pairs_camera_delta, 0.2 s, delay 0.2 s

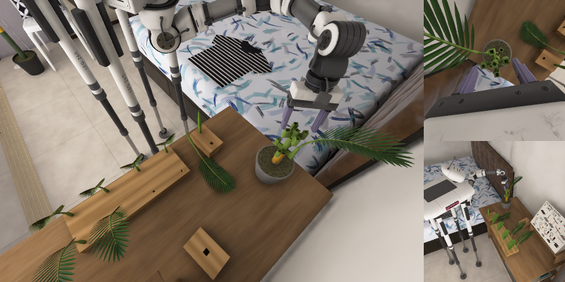R 246 -43 545, -5 72 69, -99 -11 4, 75. Base. Camera 754, 2 -52 -85

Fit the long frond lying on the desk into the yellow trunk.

position x=+0 y=-6 z=-5 rotation rx=+0.0 ry=-0.1 rz=+0.1 | base forward=+0 left=+0 turn_left=+0.0
